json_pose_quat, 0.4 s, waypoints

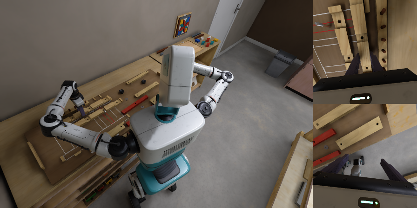R 360 -301 157, 0 0 -100, -30 -96 0, 128. L 543 345 44, 0 -1 -100, 96 27 0, 38. Base. Camera -257 309 984, 52 -39 -76, -50 -86 11
{"right": {"position": [0.360, -0.301, 0.157], "rotation": [0.002, 0.989, -0.150, 0.000], "gripper": 0.128}, "left": {"position": [0.543, 0.345, 0.044], "rotation": [0.003, 0.605, 0.796, -0.003], "gripper": 0.038}, "base": [0.000, 0.000, 0.000]}

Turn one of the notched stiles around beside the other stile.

{"left": {"position": [0.542, 0.349, 0.040], "rotation": [0.006, 0.605, 0.796, -0.003], "gripper": 0.027}}
